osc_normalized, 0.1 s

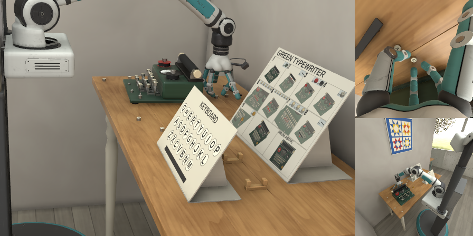R 723 145 24, 0 0 -100, -100 -4 0, 35, tips 0 -25 147, 113 -37 129, 15 20 147, -15 21 146, -112 -36 130. Base. Camera 26 -1667 580, 27 90 -33, 96 -27 7

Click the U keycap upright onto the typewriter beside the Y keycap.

[0.001, 0.000, -0.013, 0.000, 0.000, 0.000, 0.56, 0.000, 0.000, 0.000, 0.000, 0.000, 0.000, 0.000, 0.000, 0.000, 0.000, 0.000, 0.000, 0.000, 0.000, 0.000, 0.000, 0.000, 0.000]
